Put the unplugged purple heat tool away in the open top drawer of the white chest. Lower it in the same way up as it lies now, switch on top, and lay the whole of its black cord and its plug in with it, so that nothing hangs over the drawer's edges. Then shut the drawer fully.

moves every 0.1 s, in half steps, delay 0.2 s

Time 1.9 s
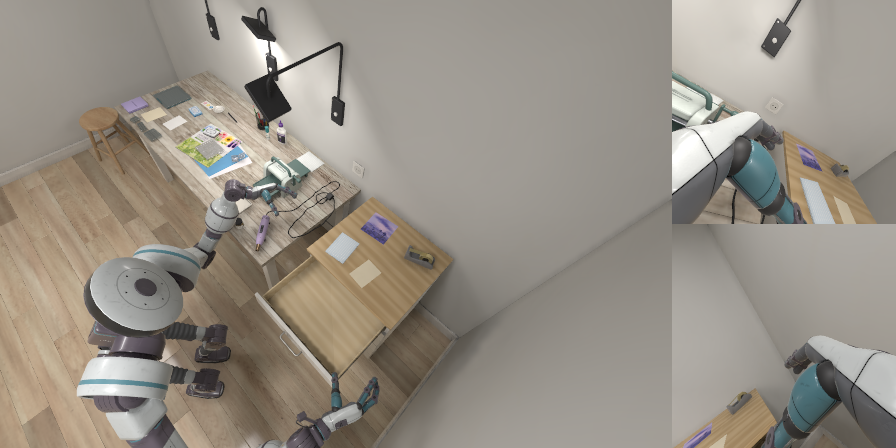C555 R536797290526535590595472484119t521486652i530630654m506630655e411850202 L456802485579537451448498414119t521513652i530370654m506370654e343873445

hold
R500502500
L500500500
Re494494501 L500502500e498496492
Re492490502 Le495492487
Re490488502 Le495490485
R500504500e490488502 Le495490485
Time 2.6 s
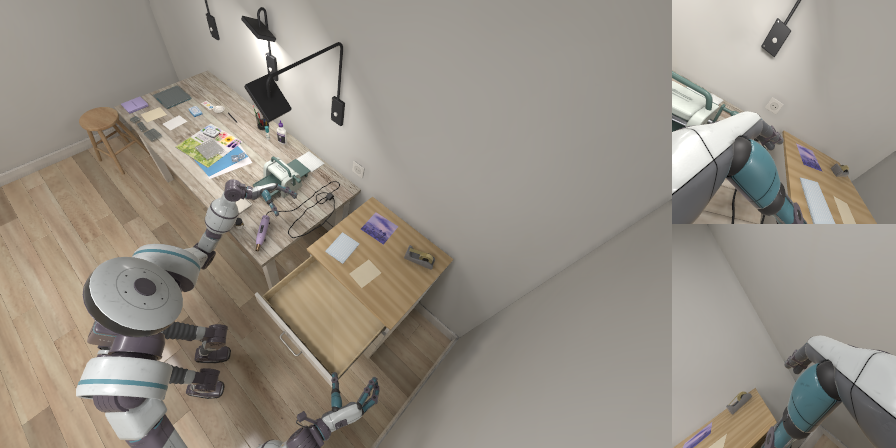C555 R536797290526535590595472484119t521486652i530630654m506630655e410849202 L457802485579537451448498414119t521513652i530370654m506370654e343873445

Re488484502 Le494488483
Re486482503 Le494484479
Re484478503 Le493482477
Re484476503 Le493482475
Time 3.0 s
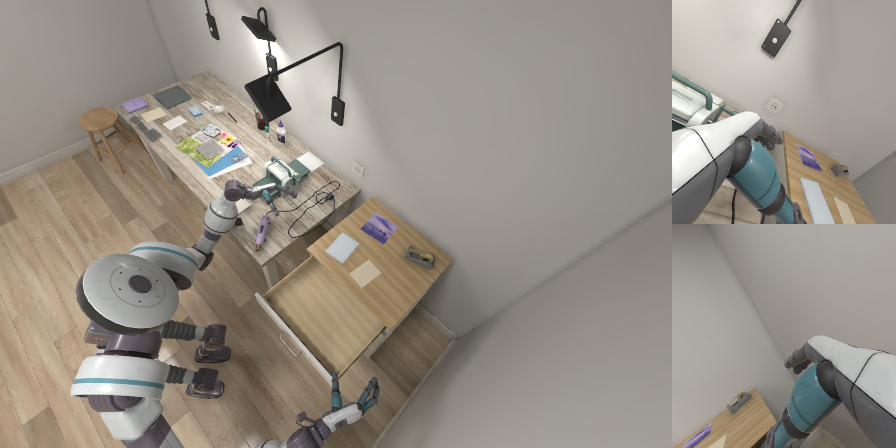C555 R536797290526535590595472484119t521486652i530630654m506630655e407845203 L456802485579537451448498414119t521513652i530370654m506370654e342870440

Re482476504 Le494480473
R500502500e482474504 Le494478471
Re482472504 Le492476471
Re482472504 Le492474471
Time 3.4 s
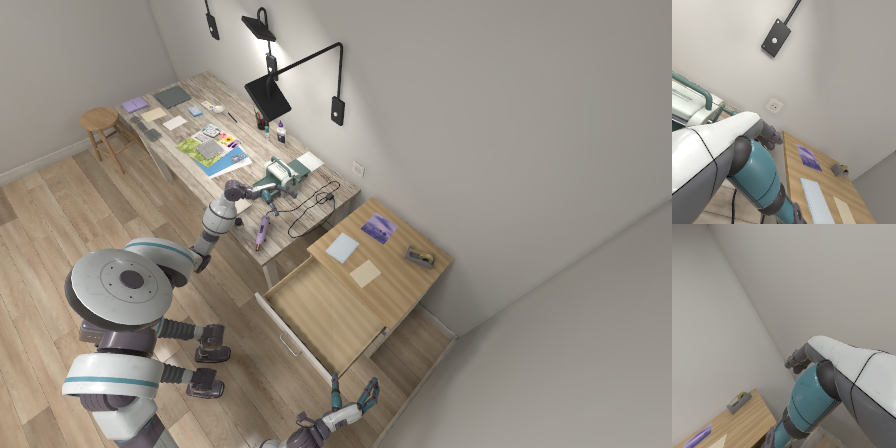C555 R536797290526535590595471484119t521486652i530630654m506630655e405841203 L457802485579537451448498414119t521513652i530370654m506370654e341867436

Re482470504 Le492474471
Re484470503 Le494474471
R500502500e484470503 Le494474473
Re484470503 L498500502e492472473
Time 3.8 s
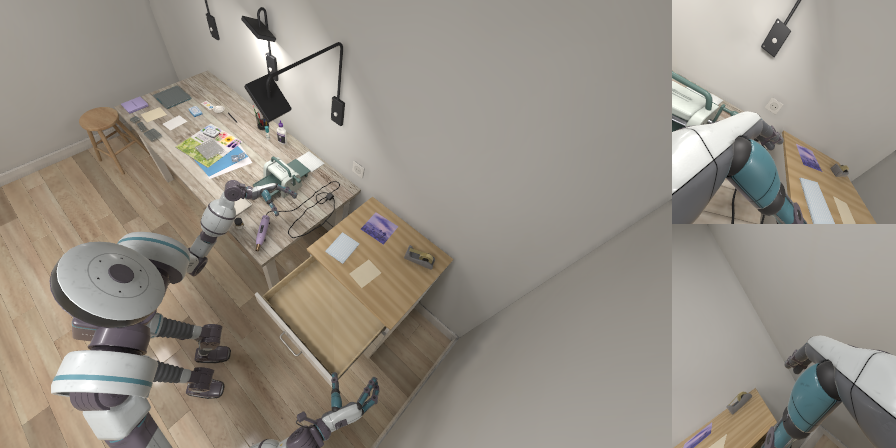C555 R536797290526535590595471484119t521486652i530630654m506630655e401835204 L457802485579537451448498415119t521513652i530370654m506370654e339861430

R498502500e484468503 Le494470473
Re485466505 Le494470473
Re487466505 Le494468473
Re487466507 Le496468472
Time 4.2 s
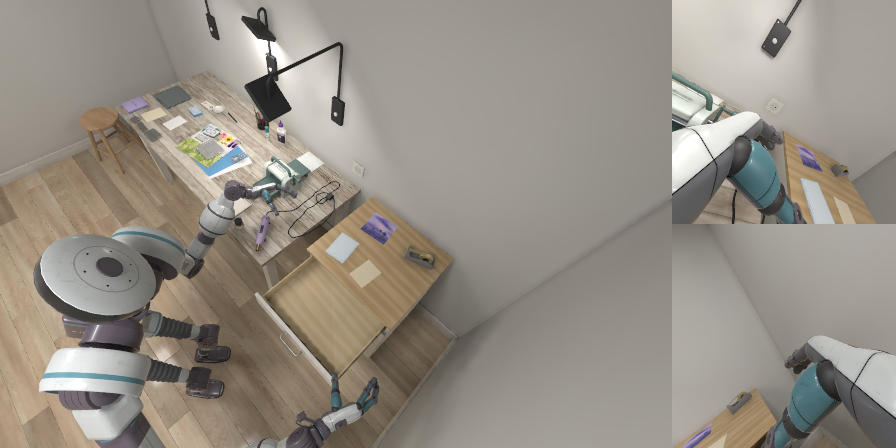C555 R536797290526535590594471484119t521486652i530630654m506630655e398828205 L456802485579537451448498415119t521513652i530370654m506370654e338855424

R500500500e487466507 Le498468472
Re487464507 L500500500e496466472
Re487464509 Le497464474
Re488464511 Le498464472
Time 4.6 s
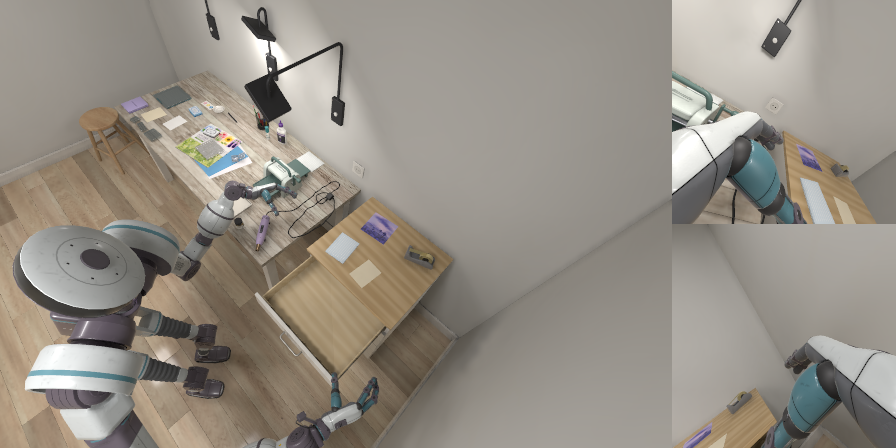C555 R536797290526535590594471484119t521486652i530630654m506630655e394819206 L456803485579537451448498415119t521513652i530370654m506370654e337846416

R500500500e490468510 L500500500e499466476
Re492472510 L500498500e498472480
Re493478507 Le499478486
R500498500e495484507 Le500482490
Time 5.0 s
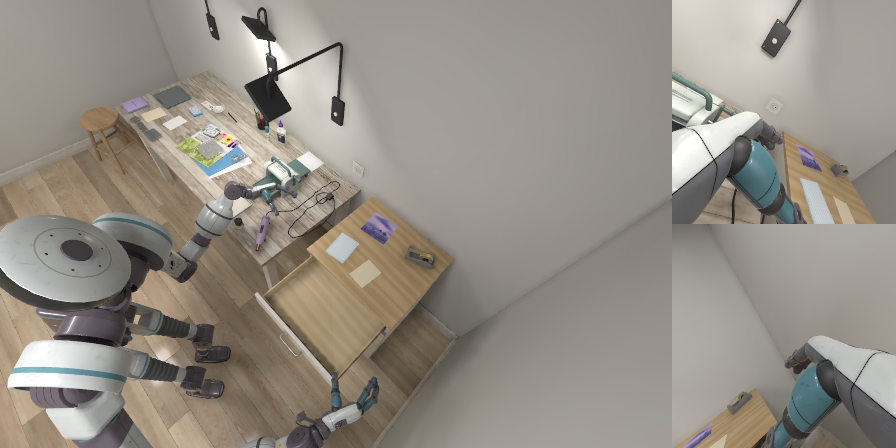C555 R536797290526535590594471484119t521486652i530630654m506630655e392813208 L456802485579537451448498415119t521513652i530370654m506370654e337840412

R500498500e497486505 L500498502
Re499490504
R500496500 L500498500
hold
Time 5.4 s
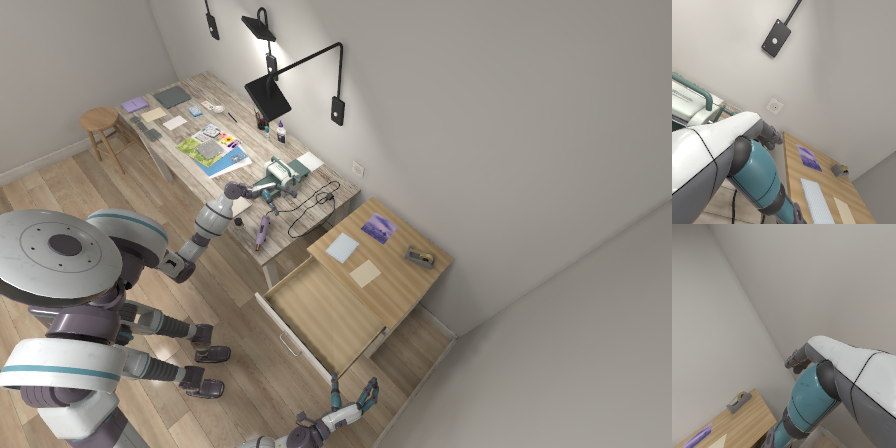C555 R536797290526535590595472484119t521486652i530630654m506630655e391809210 L456802485579537451448498415119t521513652i530370654m506370654e337836409

hold
hold
hold
hold
R485514497496500503500t500503501i500497501m500497500 L507500505497488505500t500497501i500503501m500503500e490496500
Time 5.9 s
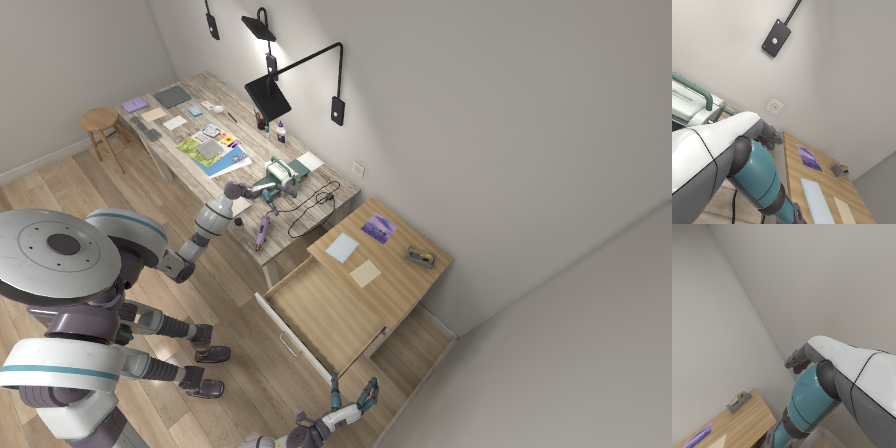C555 R536797290526535590595472484119t521486652i530630654m506630655e390809210 L456802485579538451448498415119t521513652i530370654m506370654e337836409

R466532495493500507500t500506501i500493501m500493500 L512502510494476511500t500494501i500507501m500507500e482494504
R447550490492502512500t500510501i500490501m500490500 L515502513497472513500t500490501i500510501m500510500e486496511
R436564489491502514500t500511501i500490500m500489500 L520504516497472513500t500489501i500510500m500511500e493496518
R432568489491500516500t500511500i500490500m500489500 L525506521498474513500t500492500i500506500m500504500e502496522
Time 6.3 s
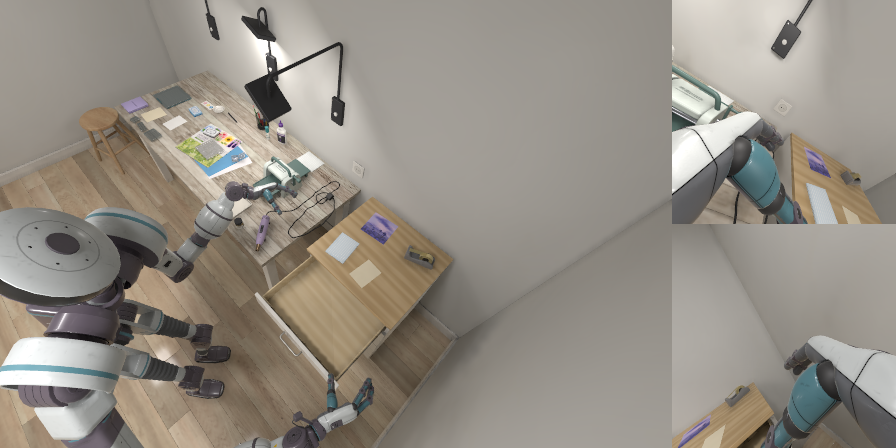C555 R531802289525539589596475485114t522491653i530624655m506626654e387808208 L458803487582541459458493409114t522509653i530376655m506375654e335835410

R432568489491498516500t500511500i500490500m500489500 L527504523500476510500t500490501i500505501m500503500e514496520
R432574487493498514500t500510500i500489500m500489500 L527508523500476510500t500501500i500500499e530500508
R432570485495500513500t500510500i500489500m500489500 L527506523500474512500t500499500i500503500m500505500e535500509
R430570488495500513500t500511500i500489500m500489500 L529504521500474512500t500500499i500502499e532496516
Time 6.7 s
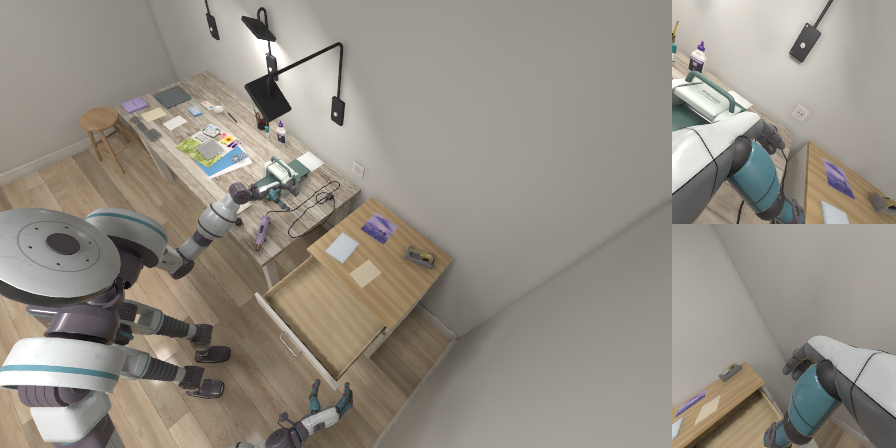C555 R516818287520547586598485485086t522505653i530611655m506612654e375808201 L463805493584547474477489403094t522497654i530385655m506382654e335834414

R431570490495502513500t500510500i500489500m500489500 L527506523500476510500t500487500i500507501m500504500e542500508
R431568490497504513500t500509500i500489500m500488500 L525508523498476511500t500501500i500501500m500501500e560504492
R435566491498504513500t500509500i500489500m500488500 L527508523498474511500t500497500i500502500m500502500e569504486
R449550492500504508500t500509500i500489500m500489500 L529506523500474510500t500505499i500497499m500501500e569500488
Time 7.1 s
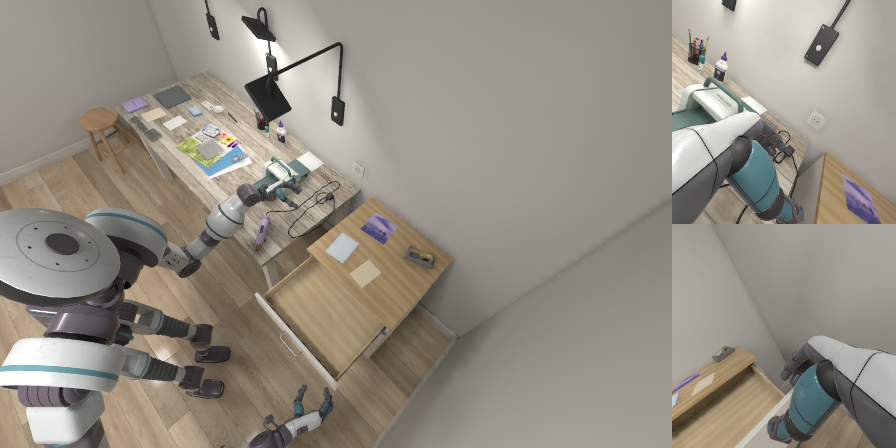C555 R500834284517552584599494484061t522517653i530597655m506598655e361808197 L469806498584554489496487401085t522493654i530389655m506386654e343834416

R462538494499504506500t500509500i500489500m500489500 L529508523498474511500i500498500m499500500e558496502
R479520498t500510500i500489500m500489500 L530508527498474511500i500498500m500499500e555492509
R494506501t500511500i500494500m500490500 L530510527498474511500e552490514
R502500500t500511500i500493500m500495500 L530512525498472509500e555490509
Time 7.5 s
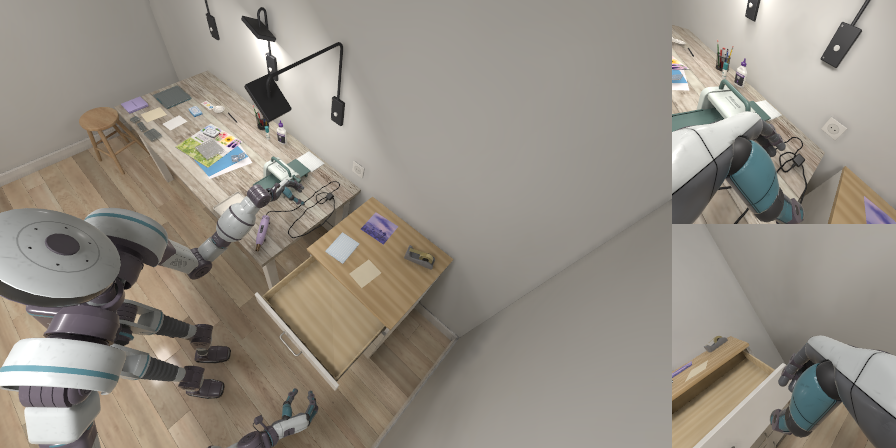C555 R490844282517554583598500481036t521527654i530584655m506584655e350808197 L475808504580560504516486402089t522496653i530387655m505387654e356834414

Rt500503499i500496499 L528512525498472509500
Rt501514496i500487497m500494498 L527510523498474509500
Rt500502500i500499500m500498500 L525512521498474509500
Rt500504499i500498499m500498499 L525514521498474511500
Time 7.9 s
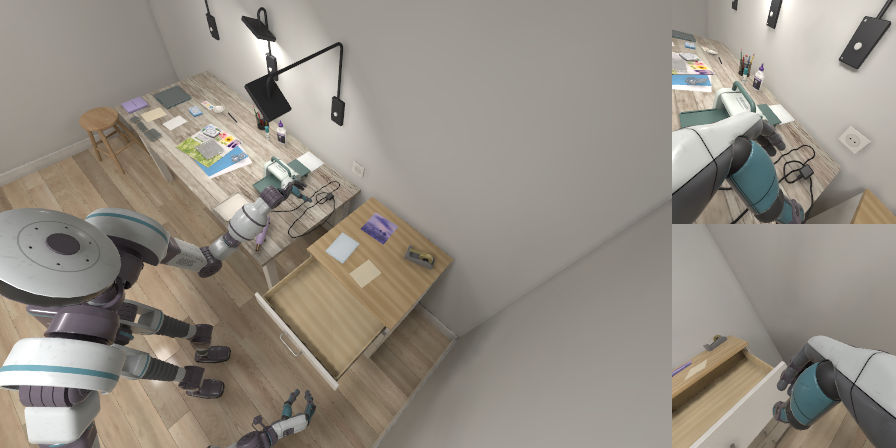C555 R490844282516554583598500481016t522538653i530574654m506576654e350808197 L481811511573565520538486409090t522497653i530387655m506387654e372831415

Rt501514496i500493497m500495498 L525514521498474511500
Rt500499501i500503501m500501501 L524516519500476510500
Rt500503499i500499500m500499500 L522518518502478508500
Rt499491503i500507503m500504502 L522520518506480507500e536484507
